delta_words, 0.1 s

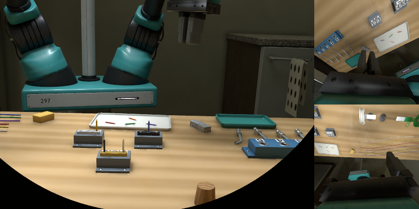R -385 -78 622, 0 100 0, -96 0 -27, 94. L 67 32 697, -7 100 -7, -76 0 65, 8. Camera 1067, 1 24 97, 100 -3 0

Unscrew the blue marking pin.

L left 25 down 16 near 10 tipnear 1 cw 18 tipleft 2 open 1
